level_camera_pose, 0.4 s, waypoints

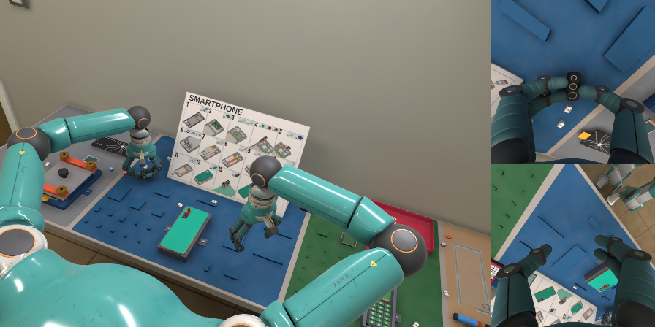R 92 754 588, -1 100 1, -89 0 -45, 65, tips 0 -42 146, 12 40 146, -12 40 146. L -266 863 911, -2 100 0, -98 -2 -20, 14, tips 0 16 129, 12 -15 130, -12 -15 130. Base. Camera 881, 6 65 76, 100 -9 0
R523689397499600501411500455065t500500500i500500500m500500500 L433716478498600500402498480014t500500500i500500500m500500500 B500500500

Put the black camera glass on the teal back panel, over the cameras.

L434712477498600499402498480000t500498499i500503499m500502499
